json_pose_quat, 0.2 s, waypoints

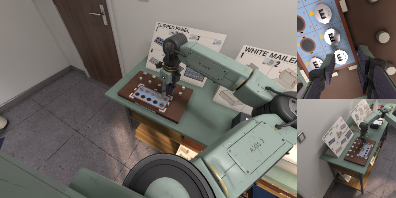R 652 85 76, -1 0 -100, 88 -48 -1, 34. Base. Camera 228 27 517, 60 23 -77, 35 -94 0
{"arm": {"position": [0.652, 0.085, 0.076], "rotation": [0.002, -0.860, -0.510, 0.003], "gripper": 0.034}, "base": [0.000, 0.000, 0.000]}

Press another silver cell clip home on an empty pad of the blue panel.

{"arm": {"position": [0.704, 0.079, 0.076], "rotation": [0.002, -0.928, -0.373, 0.002]}}
